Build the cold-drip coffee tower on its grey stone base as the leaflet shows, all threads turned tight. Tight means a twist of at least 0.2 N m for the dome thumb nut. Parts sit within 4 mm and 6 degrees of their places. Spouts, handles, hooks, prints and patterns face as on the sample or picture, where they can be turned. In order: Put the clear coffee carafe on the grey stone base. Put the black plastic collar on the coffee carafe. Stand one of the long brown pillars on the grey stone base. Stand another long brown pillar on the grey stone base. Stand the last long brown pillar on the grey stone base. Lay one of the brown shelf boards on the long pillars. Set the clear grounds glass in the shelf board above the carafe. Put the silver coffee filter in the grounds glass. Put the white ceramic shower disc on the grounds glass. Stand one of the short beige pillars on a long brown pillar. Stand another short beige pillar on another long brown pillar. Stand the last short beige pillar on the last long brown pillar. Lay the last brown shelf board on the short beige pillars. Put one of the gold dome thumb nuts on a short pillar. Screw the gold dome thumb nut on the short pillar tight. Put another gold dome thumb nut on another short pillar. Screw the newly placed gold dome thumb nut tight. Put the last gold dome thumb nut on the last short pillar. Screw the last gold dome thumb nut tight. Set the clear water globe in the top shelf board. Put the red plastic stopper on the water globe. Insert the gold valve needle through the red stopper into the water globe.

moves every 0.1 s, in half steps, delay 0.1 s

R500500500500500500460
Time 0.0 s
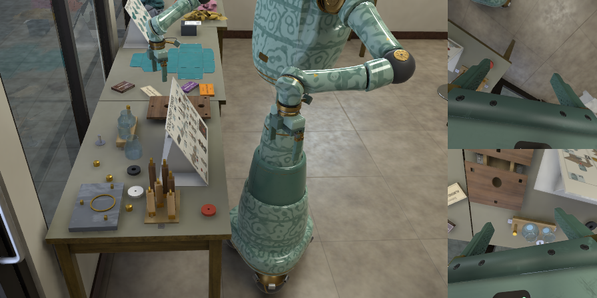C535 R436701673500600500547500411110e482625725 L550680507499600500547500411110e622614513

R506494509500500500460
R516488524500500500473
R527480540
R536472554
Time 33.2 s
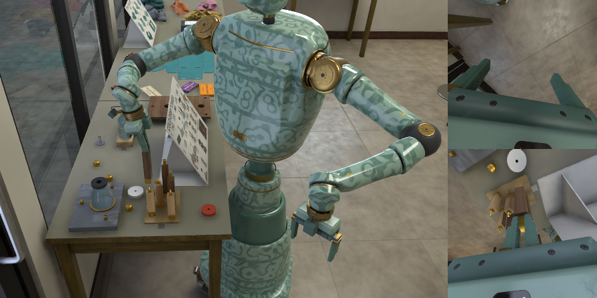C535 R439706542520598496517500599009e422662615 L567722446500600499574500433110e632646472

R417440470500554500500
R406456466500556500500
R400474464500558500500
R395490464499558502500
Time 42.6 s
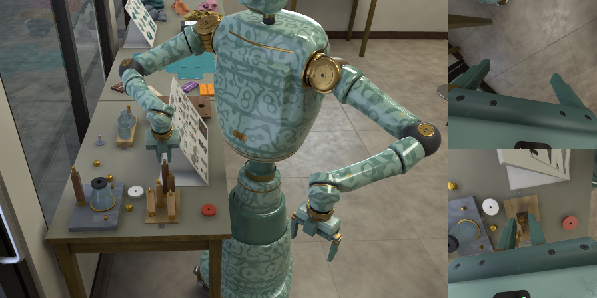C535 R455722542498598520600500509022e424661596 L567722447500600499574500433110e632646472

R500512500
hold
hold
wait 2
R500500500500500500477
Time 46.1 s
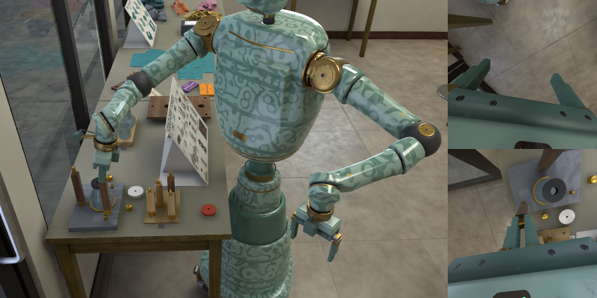C535 R409714508479598498493500600009e432665580 L567722446500600499574500433110e632646472

R496502500
R493504500
R491504499
R491504499
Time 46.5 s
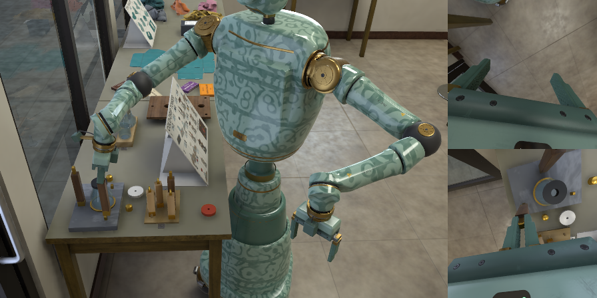C535 R407715507479598499493500600009e432665579 L567722446500600499574500433110e632646472

R494504499
R496506500
R497508501
R499510502
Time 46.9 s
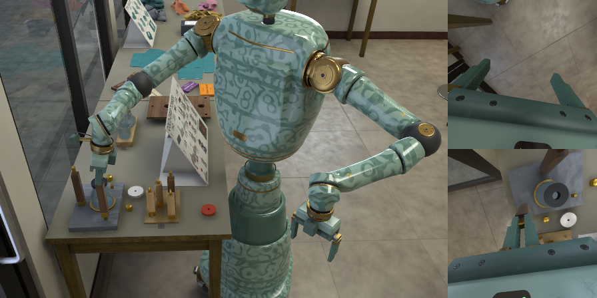C535 R406717507479598499493500600009e433665579 L567722446500600499574500433110e632646472

R502510501
R502510501
R500510500500498500500
R500514500501496498500
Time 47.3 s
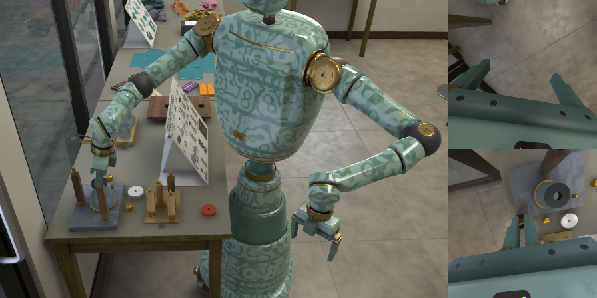C535 R406719507479598498492500600009e433666579 L567722447500600499574500433110e632646472

R500516500499494497500
R500516500498494499500
R502518501
R502518501
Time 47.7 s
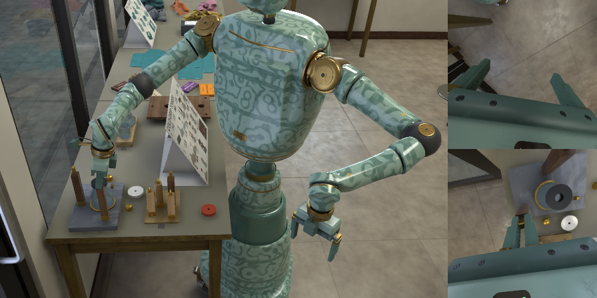C535 R406720507479598498489500599009e433666579 L567722447500600499574500433110e632646472

R500520500
R500520500
R502520501
R502524501
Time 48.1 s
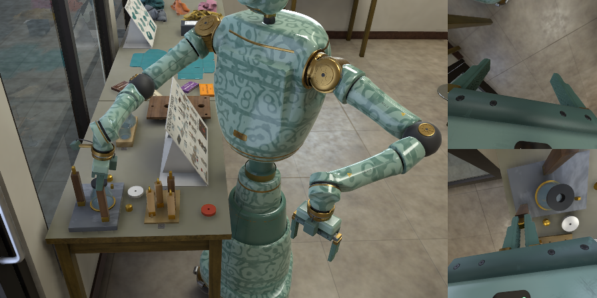C535 R406722507479598498489500599009e434667578 L567722447500600499574500433110e632646472

R500530500
R500532500
R497502498500500500500
R498502499
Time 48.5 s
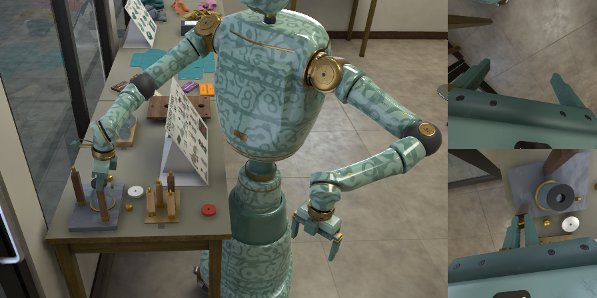C535 R406722507479598498489500599009e434667578 L567722447500600499574500433110e632646472

hold
R502502501
R500502500498500499500
hold
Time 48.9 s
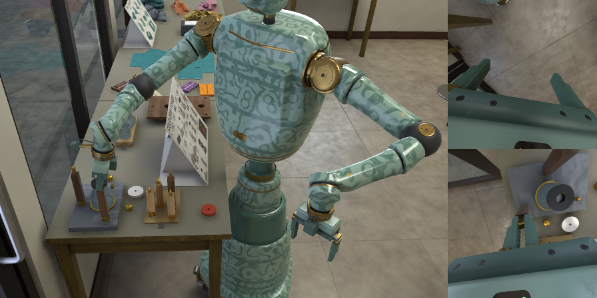C535 R406722507479598498488499599009e434667578 L567722447500600499574500433110e632646472

R500500500500500500500
hold
hold
hold
R500498500
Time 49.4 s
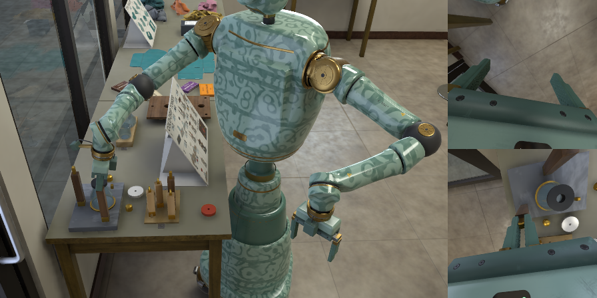C535 R406722507479598498488499599009e434667578 L567722446500600499574500433110e632646472

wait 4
R500500500500500500514
hold
hold
hold
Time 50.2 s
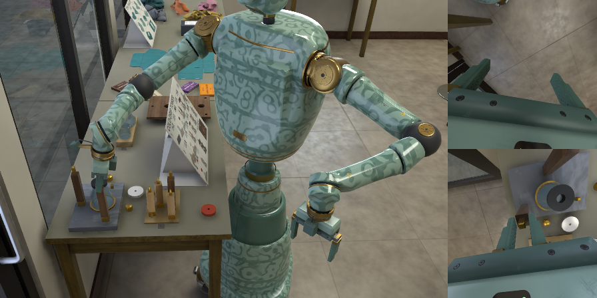C535 R406722507479598498488499599023e434667578 L567722446500600499574500433110e632646472

R501494503
R501482503498500499500
R501466503
R502452504499506497500
R515446507500516496500
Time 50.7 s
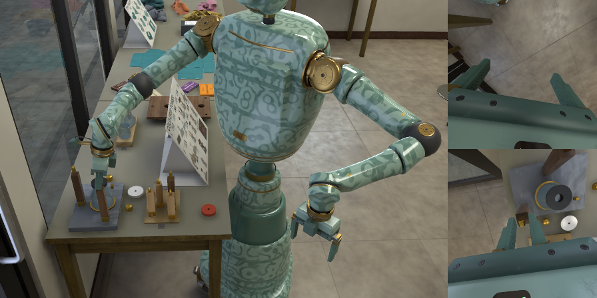C535 R406717507480598498489500599023e432665579 L567722446500600499574500433110e632646472

R535454515500532496500
R556466523500546496500
R570480527501554494500
R576490528501560491500
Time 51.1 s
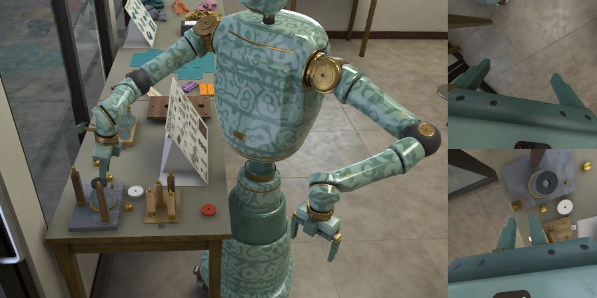C535 R413708510482598501511501599023e431664580 L567722446500600499574500433110e632646472

R578496527499562490500
R576498526498562492500
R573498526498562492500
R573496526496562491500
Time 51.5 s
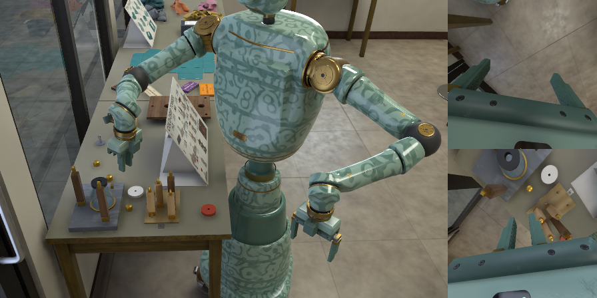C535 R431707516490599506558501582023e428661584 L567722446500600499574500433110e632646472

R574498525495562492500
R576498526495562492500
R579498525494562494500e494496510
R579506525494562494500e498504511
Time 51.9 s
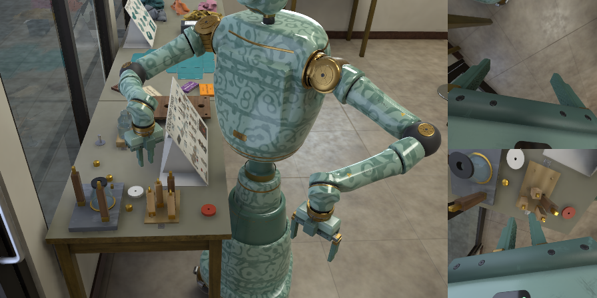C535 R445706520497600505585500553023e426659586 L567722446500600499574500433110e632646472

R574516525493556496500e502510508
R558524520495546497500e506516506
R535532512497532498500
R516528505498518499500
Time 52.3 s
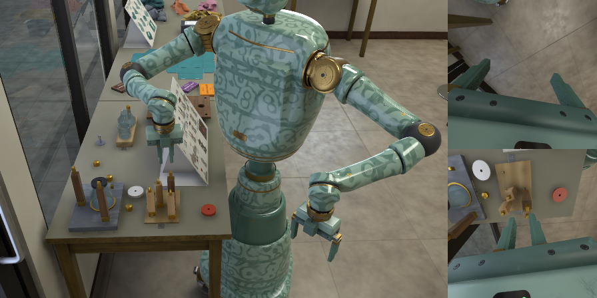C535 R460709525500600501599500514023e426661588 L567722447500600499574500433110e632646472

R506514501
hold
hold
R500516500
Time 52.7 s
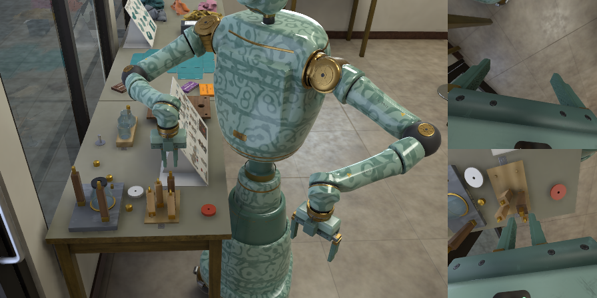C535 R462713526500600500600500506023e427663589 L567722446500600499574500433110e632646472

R498534499
R498544499
R500548500500502500500
R502540501
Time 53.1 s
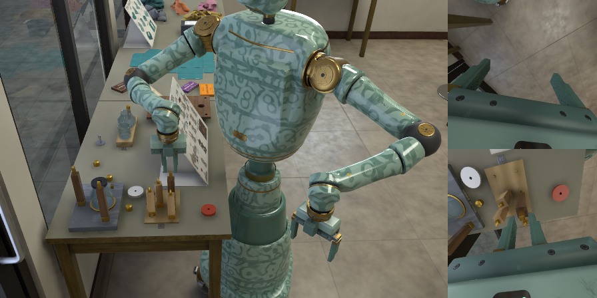C535 R462719525501600500600499506023e429667590 L567722446500600499574500433110e632646472

R499528502
R499514502
hold
hold
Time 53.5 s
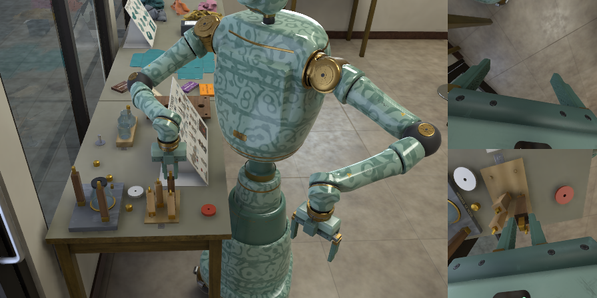C535 R462725525501600500600499505023e431671591 L567722447500600499574500433110e632646472

R500500500500500500477
hold
hold
hold
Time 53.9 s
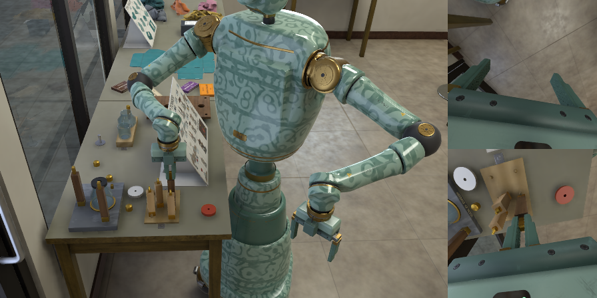C535 R462726525501600500600499505009e431671591 L567722446500600499574500433110e632646472

R502496501
R502486501
R500472500
R500454500
R500434500
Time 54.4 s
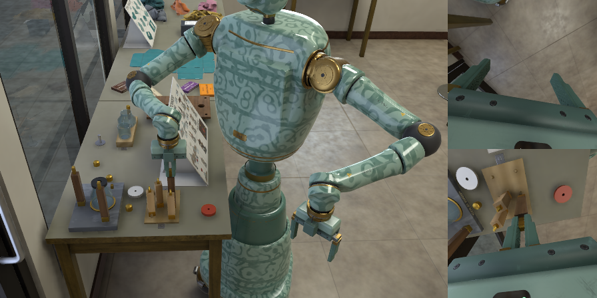C535 R462721525501600500600499505009e430669590 L567722446500600499574500433110e632646472

R499414502e478450486
R496400502e477442488
R488398504500498500500e475430491
R476404509
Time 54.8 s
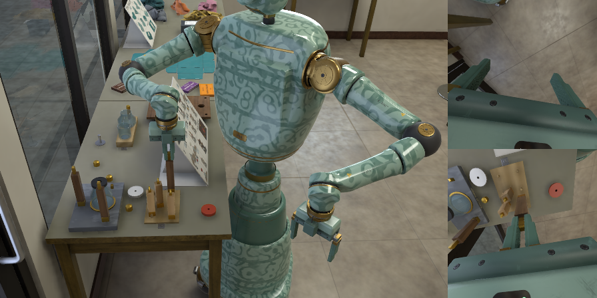C535 R461702526501600500600499506009e425659588 L567722446500600499574500433110e632646472

R461428514
R445454518
R427482523
R414504529
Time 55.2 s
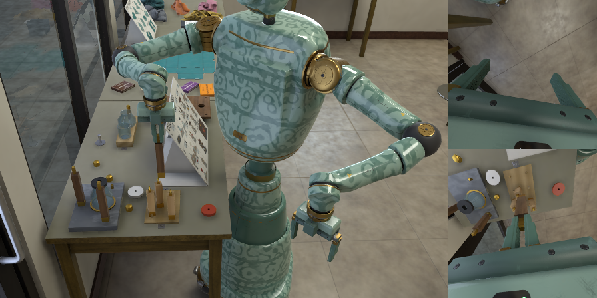C535 R449689530501600500600499506009e419646595 L567722446500600499574500433110e632646472

R408522530e495522558
R406534531501498503500e500530554
R406540531e502528550
R406540531e503522544
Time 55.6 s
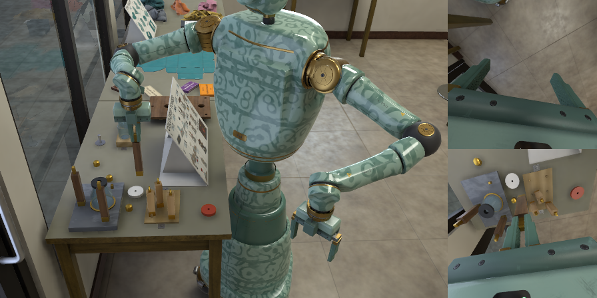C535 R431695535500600500600500507009e419650604 L567722447500600499574500433110e632646472

R406540531500500500500e506522536
R408544530
R420552526
R435554521
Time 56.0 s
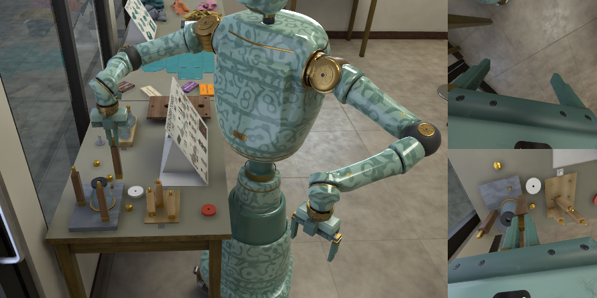C535 R411704542501600500600499507009e420655613 L567722447500600499574500433110e632646472

R462548512
R485538505
R497522501
hold
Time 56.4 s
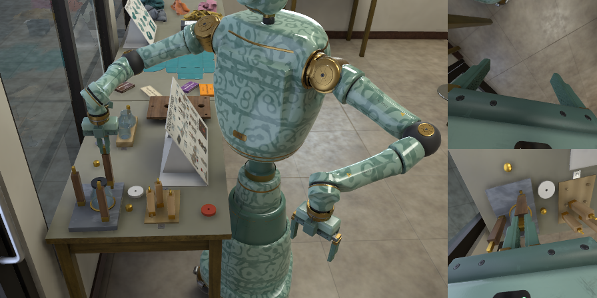C535 R404714545500600500600500507009e421660614 L567722447500600499574500433110e632646472

hold
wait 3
R504498498
hold
hold
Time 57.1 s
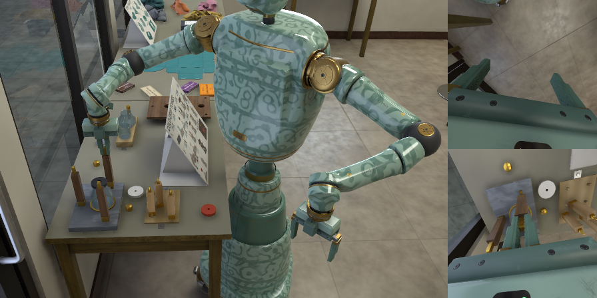C535 R404714544500600500600500507009e422660614 L567722447500600499574500433110e632646472

R500498500
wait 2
R500500504
R499500509
R497502512
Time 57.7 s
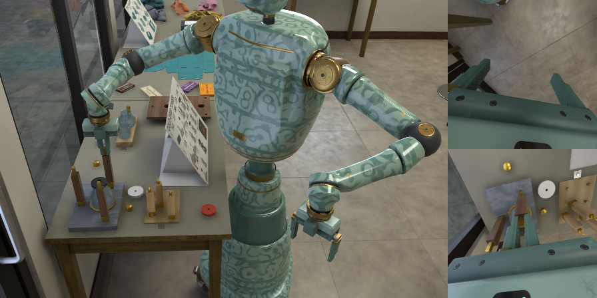C535 R404715544500600500600500507009e422660614 L567722446500600499574500433110e632646472

R497504512
R498504511
R499502509
R499504509
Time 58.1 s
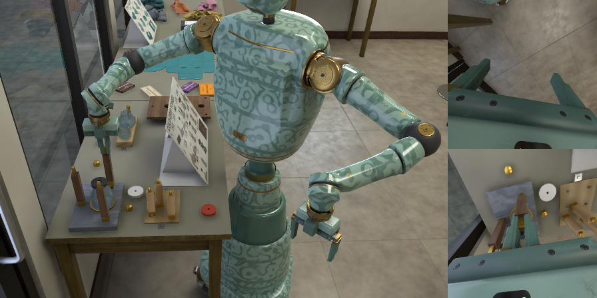C535 R403716547500600500600500507009e422660617 L567722446500600499574500433110e632646472

R499506509
R499506506
R501508503
R502510501
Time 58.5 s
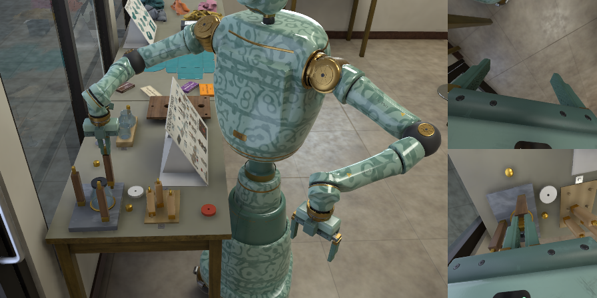C535 R403717548500600500600500507009e422661618 L567722447500600499574500433110e632646472

R500510500
R500508500502498501500
R500512500502496501500
R500516500500494500500
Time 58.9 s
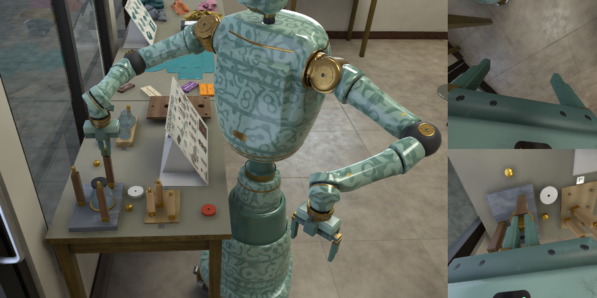C535 R403719548500600501600500509009e422662617 L567722447500600499574500433110e632646472

R499516502500494500500
R501518503
R501520503500496500500
R500522500
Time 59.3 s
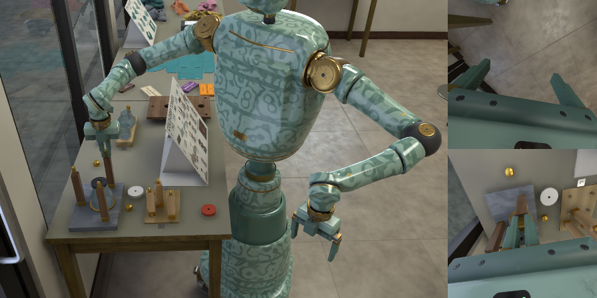C535 R403720548500600500599500511009e423662617 L567722447500600499574500433110e632646472

R500522500
R502522501
R501522503
R501526503
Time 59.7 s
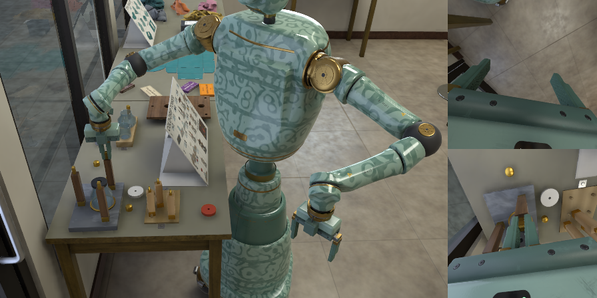C535 R403722548500600501599500513009e423663617 L568722447499600499574500433110e632646472

R499530502
hold
R496502500
hold
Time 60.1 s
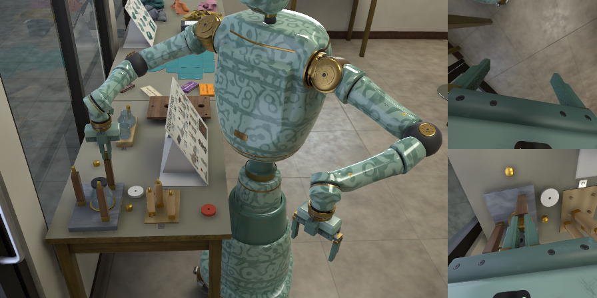C535 R403722548500600501599500513009e423663617 L568722447500600499574500433110e632646472

hold
hold
hold
hold
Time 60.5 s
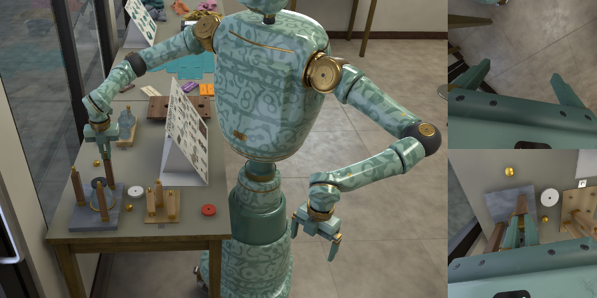C535 R403722548501600501599499513009e423663617 L567722447500600499574500433110e632646472

R498500499500500500500
hold
R500500500
hold
R500498500500500500500
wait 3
R500500500500500500533
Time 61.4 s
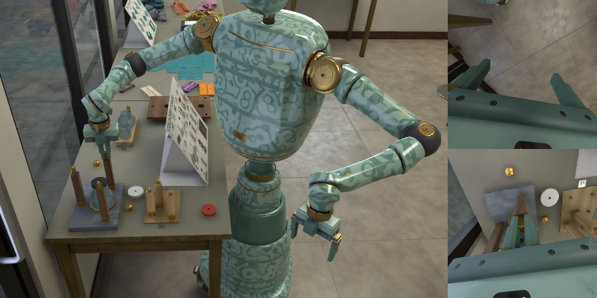C535 R403722548501600501599499513009e423663616 L567722447500600499574500433110e632646472

hold
hold
hold
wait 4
R499500502499500502500
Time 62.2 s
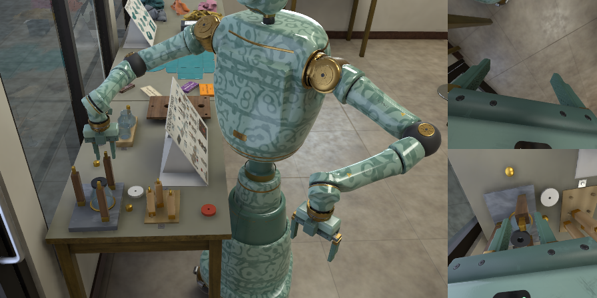C535 R403722548501600501599499513042e423663616 L567722447500600499574500433110e632646472

hold
R499500502499500502500
hold
hold
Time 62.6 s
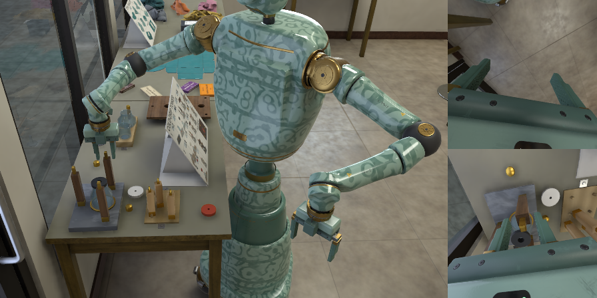C535 R402722548500600500599500512042e423663617 L567722447500600499574500433110e632646472

hold
Re508516498
Re518534494
Re521544492
Re525544490
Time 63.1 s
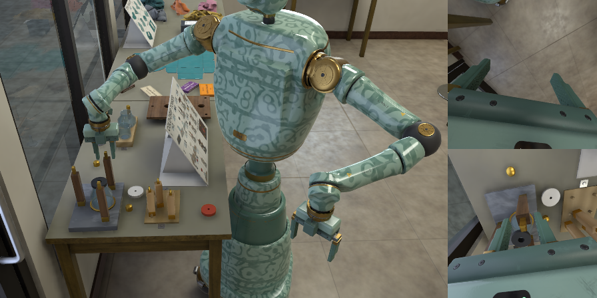C535 R402722548500600500599500513042e425666616 L567722446500600499574500433110e632646472

Re527544486
R500498500e529544483
Re528540482
hold
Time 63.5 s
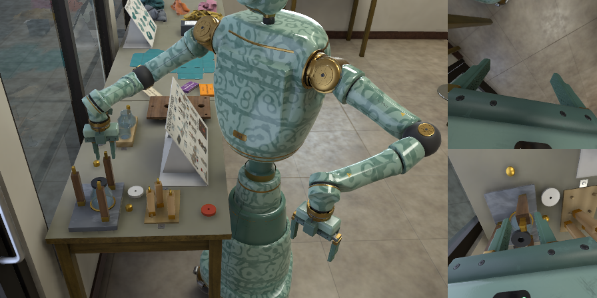C535 R402722548500600500599500513042e431676614 L567722447500600499574500433110e632646472

hold
hold
R502486501
R503472502
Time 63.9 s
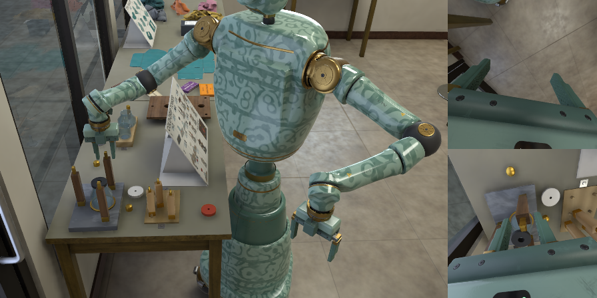C535 R403722548500600500599500513042e432678613 L567722447500600499574500433110e632646472

R503452507e485480505
R501440514e480472513
R496448540e480468540
R495468570501502498500e488472565
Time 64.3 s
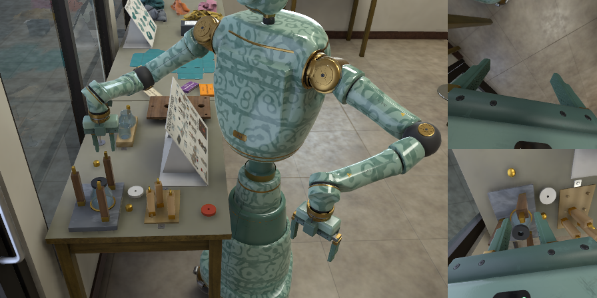C535 R403711550500600500599500513042e428673617 L567722446500600499574500433110e632646472

R493484592e499476586
R493494604e509478600
R496498610e518474605
R499500612501502498500e525468605
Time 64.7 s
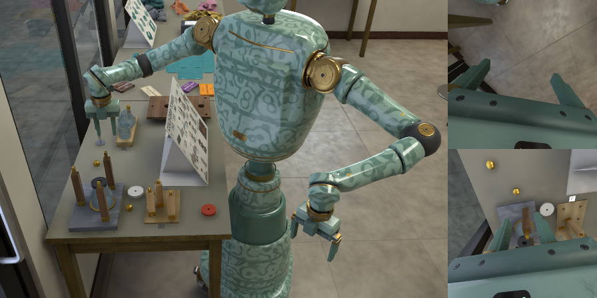C535 R401708570500600500599500512042e430668638 L567722447500600499574500433110e632646472

R505502611e530460603
R510502610500502500500e540460600
R514500607e553478589
R519500606e567504574
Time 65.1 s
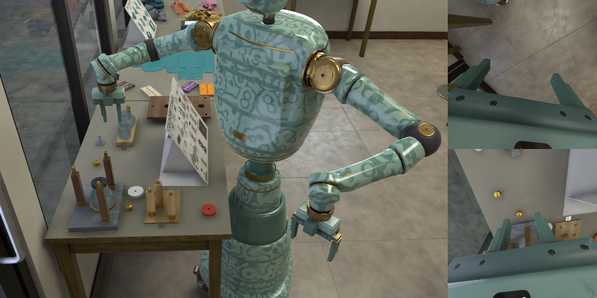C535 R402708591500600500599500511042e436661654 L567722447500600499574500433110e632646472

R524502606501502498500e579524563
R527500608e586530555
R529500609503502499500e591530547
R531502610504504500500e591526540
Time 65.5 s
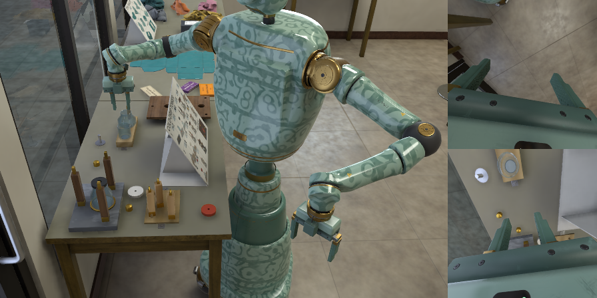C535 R408708616500600499599500510042e457667671 L567722447500600499574500433110e632646472

R532502609
R533502607
R533504607500502500500
R535508606e584524505
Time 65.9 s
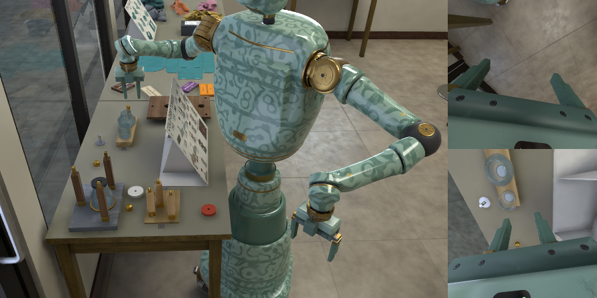C535 R415708639500600500600500509042e476671677 L567722447500600499574500433110e632646472

R539516604503502499500e580530495
R541524601503502499500e575526492
R546534597e572528483
R548540593501504498500e567528478
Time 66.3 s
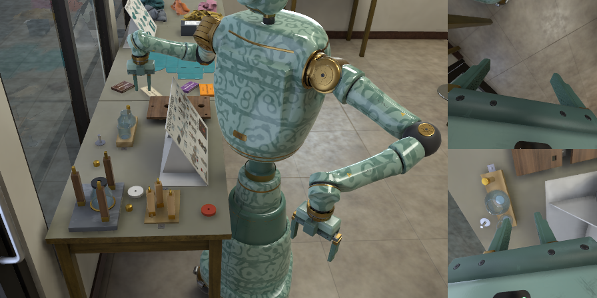C535 R421710657500600499600501508042e489676676 L567722447500600499574500433110e632646472

R550550587e563528473
R551558581e554538463
R554562576502502501500
R556566572
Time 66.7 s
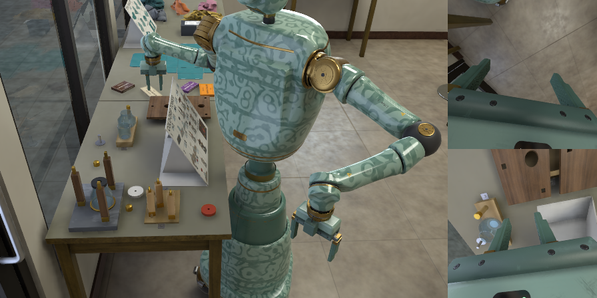C535 R433722678500600499600500506042e504686667 L567722447500600499574500433110e632646472

R557570568503502499500
R554574564
R545574553501502498500e508526465
R534570540e501520472
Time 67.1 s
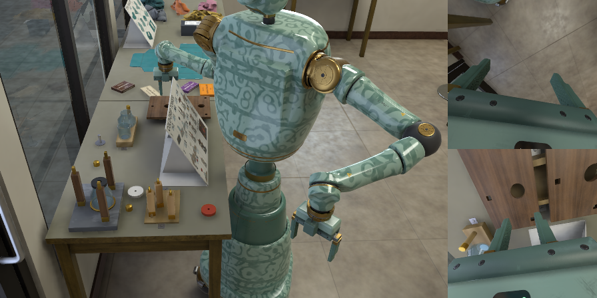C535 R443735691499600500600501505042e508691660 L567722447500600499574500433110e632646472

R521556523
R513538510
R505520503
hold
